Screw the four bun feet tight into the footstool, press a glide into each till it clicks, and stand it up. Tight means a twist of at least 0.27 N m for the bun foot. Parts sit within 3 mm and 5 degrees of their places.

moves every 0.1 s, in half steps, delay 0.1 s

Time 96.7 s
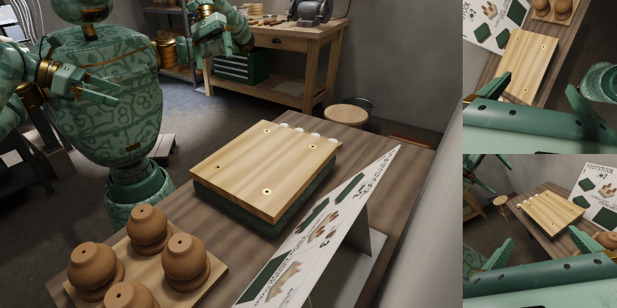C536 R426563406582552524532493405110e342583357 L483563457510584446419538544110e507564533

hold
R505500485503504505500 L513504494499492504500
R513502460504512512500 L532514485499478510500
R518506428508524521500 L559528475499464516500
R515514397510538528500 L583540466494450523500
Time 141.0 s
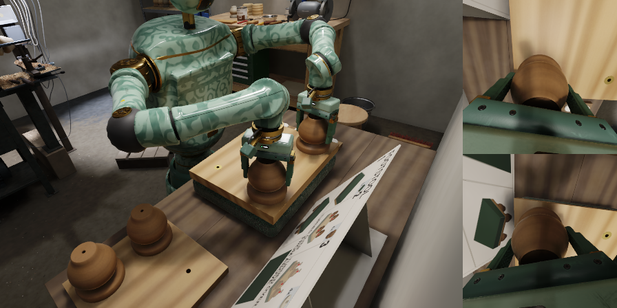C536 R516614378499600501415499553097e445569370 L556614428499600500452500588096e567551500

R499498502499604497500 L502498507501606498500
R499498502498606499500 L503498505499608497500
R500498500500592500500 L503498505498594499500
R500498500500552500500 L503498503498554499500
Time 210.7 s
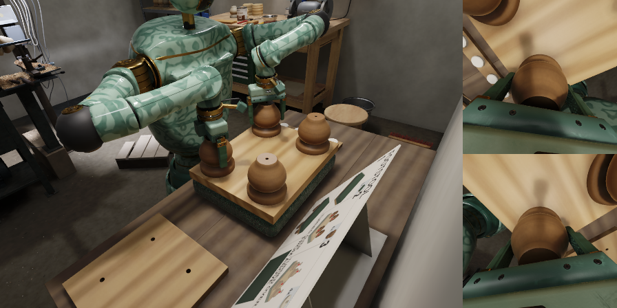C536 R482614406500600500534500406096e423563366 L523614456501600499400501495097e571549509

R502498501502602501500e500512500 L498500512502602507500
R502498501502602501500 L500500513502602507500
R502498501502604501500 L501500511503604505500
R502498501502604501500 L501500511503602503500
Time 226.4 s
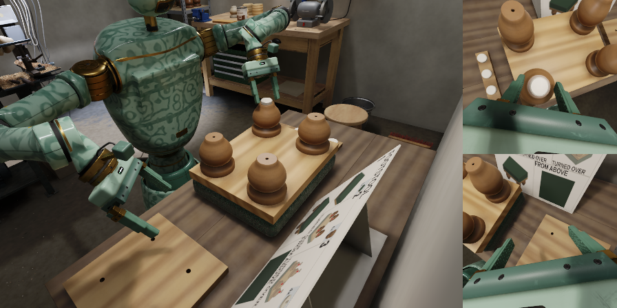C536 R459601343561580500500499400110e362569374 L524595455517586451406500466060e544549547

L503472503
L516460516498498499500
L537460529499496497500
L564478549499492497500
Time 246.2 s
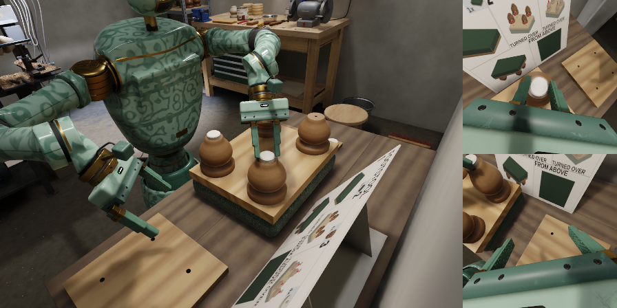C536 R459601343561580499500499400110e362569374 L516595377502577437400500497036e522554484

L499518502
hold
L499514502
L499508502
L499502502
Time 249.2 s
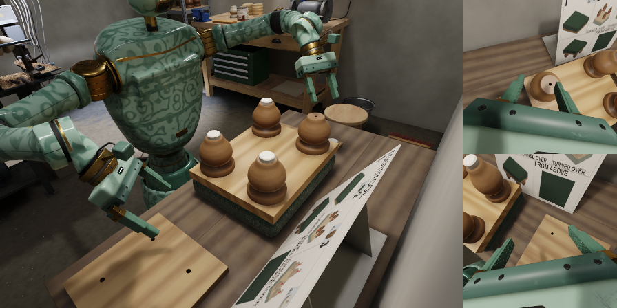C536 R459601343561580500500500400110e362569374 L568587438520578441406500467060e545551544

L574536590502486501500
L562564575502486501500
L544592552500486500500
L528610530501488498500
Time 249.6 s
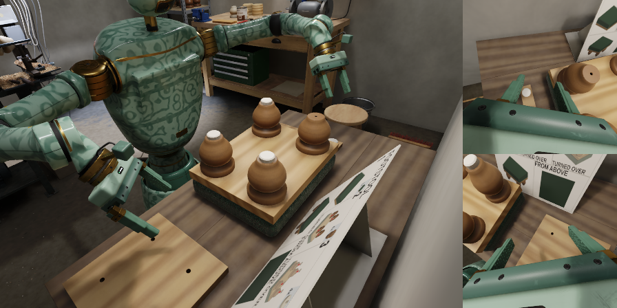C536 R459601343561580500500499400110e362569374 L583598455526579444410500457060e544558555

L512618515501490498500
L503614505500492500500e502538494
L499598502500494500500
L498576499500494500500
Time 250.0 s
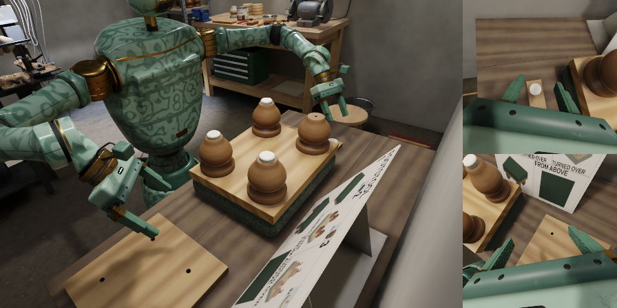C536 R459601343561580499500499400110e362569374 L586623458530579446413500451060e545567555

L498552499
L500528500
L499512502
hold
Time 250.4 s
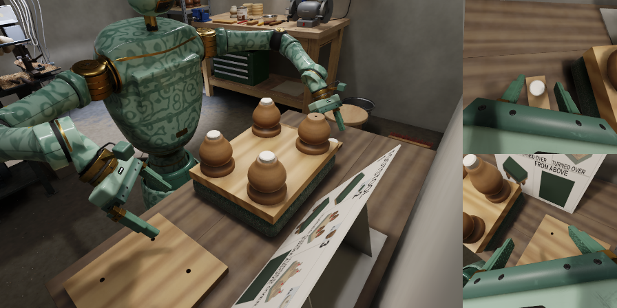C536 R459601343560580500500499400110e362569374 L586633458531579447414500449060e545570553

hold
hold
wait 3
L500514500500498500496
L500530500
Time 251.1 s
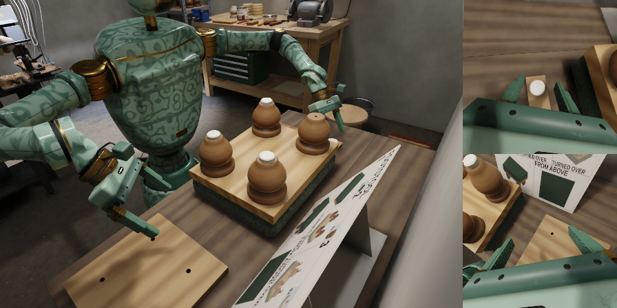C536 R459601343561580500500499400110e362569374 L586635458531579447414500449058e545571553

L500534500501500498500
L500526500
L497518501
L497510501
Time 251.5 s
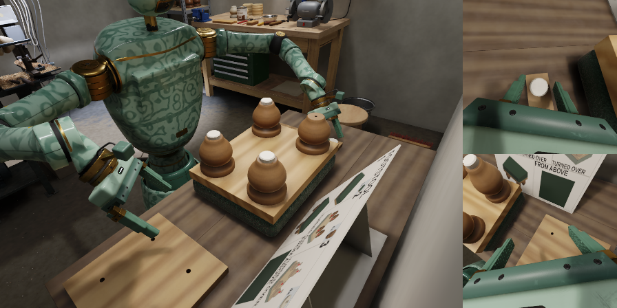C536 R459601343561580500500499400110e362569374 L586641458532579447414500449056e545574552

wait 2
L500500500
hold
L500500500500500500470
hold
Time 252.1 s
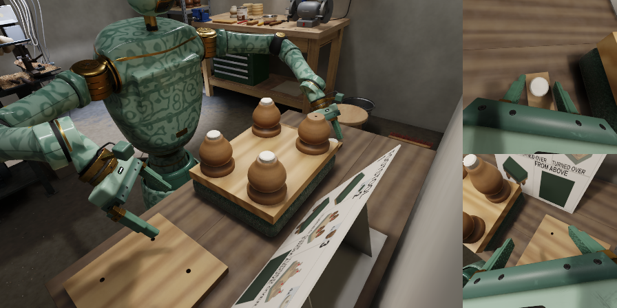C536 R459601343561580500500499400110e362569374 L586642458532579447414501449056e545575552

L497498501
hold
hold
L500492500
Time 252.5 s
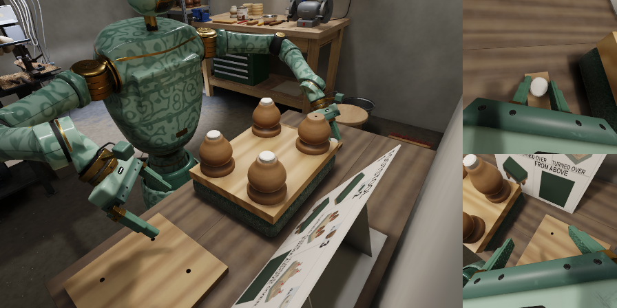C536 R459601343561580500500499400110e362569374 L585642458532579447414501449036e545575552

L500484500
L500466500
L501446498
L501418496500502500500
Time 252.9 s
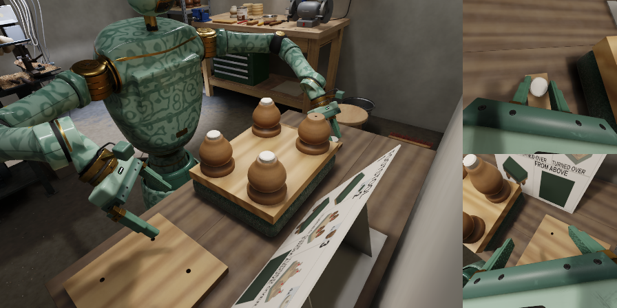C536 R459601343561580500500499400110e362569374 L586636458532579447414501449036e545572553

L504394493e503450505
L505384491499504502500e501444498
L504384489e499452496
L495382484500504500500e499454489
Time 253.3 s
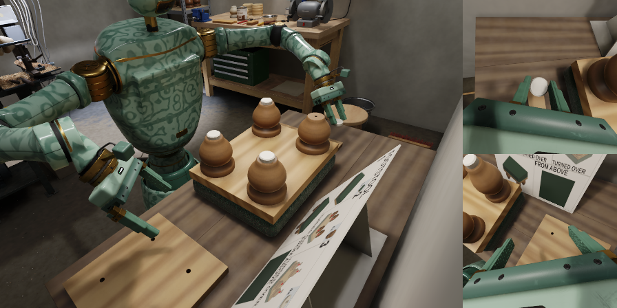C536 R459601343561580499500499400110e362569374 L587613456530579446413500451036e545561553

L480392477e499456483
L456406462500504500500e498454474
L432428450500506500500
L415458445500508500500
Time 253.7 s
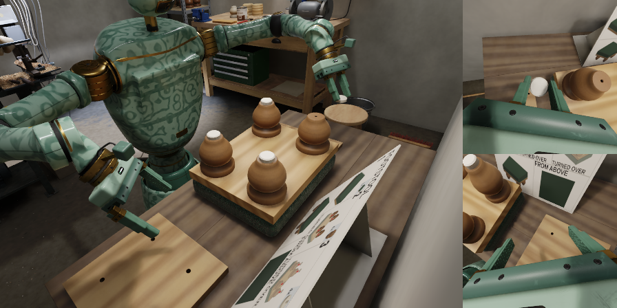C536 R459601343560580500500499400110e362569374 L582594451529579446412500453036e545554550

L406484441500508500500
L413496446
L424502456500504500500
L446502472
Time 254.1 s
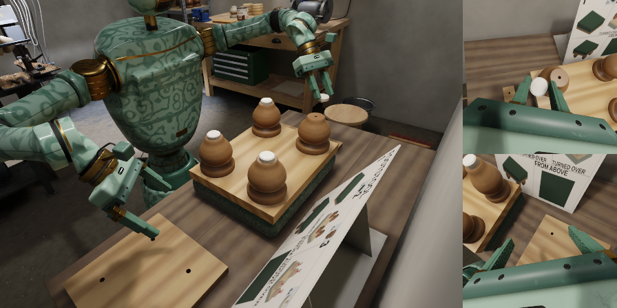C536 R459601343560580500500500400110e362568374 L561588438527579445410501457036e544549540

L466502482
L482500490499502502500
L493500496
hold
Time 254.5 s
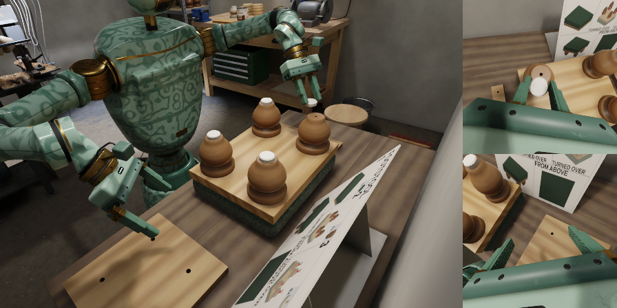C536 R459601343561580500500499400110e362568374 L554589434525579444409500459036e544548537

hold
L497498501
hold
L499498502
hold
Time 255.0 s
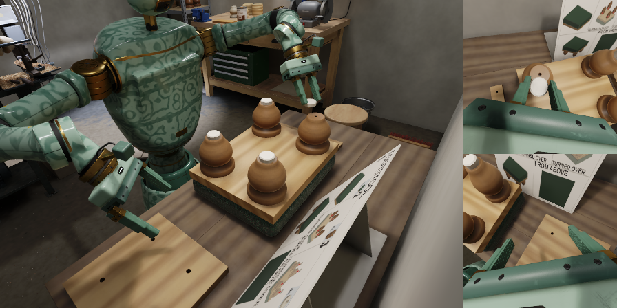C536 R459601343561580500500499400110e362568374 L554589434525579444409500459036e544548537

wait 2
L503500491
L509502480
L514504469
L516504465
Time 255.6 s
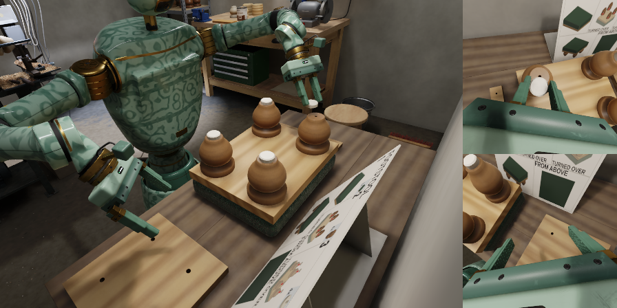C536 R459601343560580499500499400110e362568374 L555589431525579444409500459036e544549533

L510508476499500497500
L503514491
L501514498
L499512502
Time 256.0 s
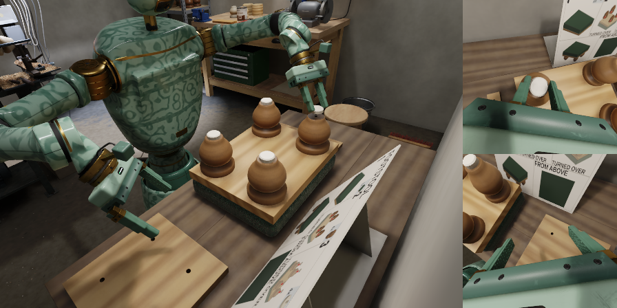C536 R459601343561580500500499400110e362568374 L557592426526579444409501459036e544550530

L499512502
L499514502
L499514502
L499512502
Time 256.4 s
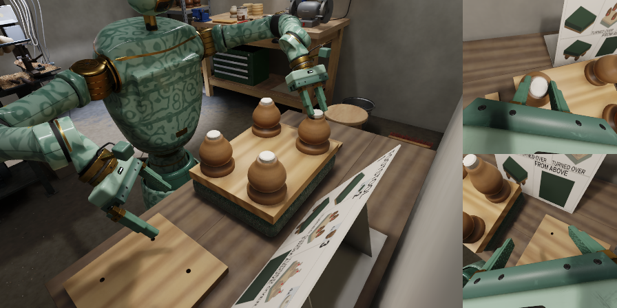C536 R459601343561580500500499400110e362568374 L557595426526578444409500459036e544552530

L499512502
L499514502e501498498
L499516502
hold
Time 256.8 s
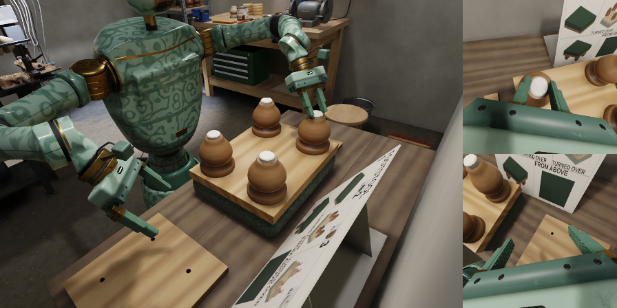C536 R459601343561580500500500400110e362569374 L557595426526578443409500459036e544552530

L499510502
L499506502
L499500502
L499494502
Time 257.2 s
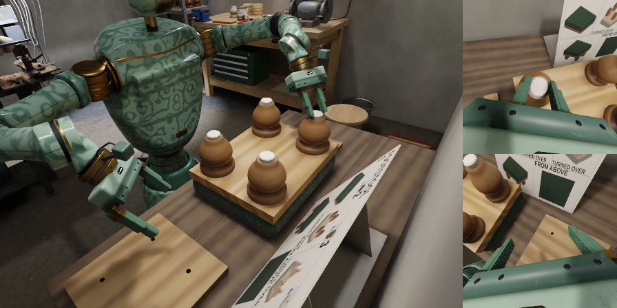C536 R459601343561580500500500400110e362569374 L557595426526578443409500459036e544551530

hold
hold
R499498502500500500460 L499494502500500500514
R499498502500500500460 L499494502500500500510
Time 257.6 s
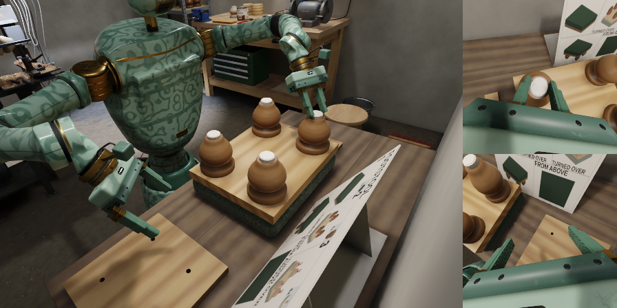C536 R459601343560580500500500400109e362569374 L557595426526579444409500459036e544551530

R497498501500500500460
R497500501500500500466
R500500500 L499500502
hold
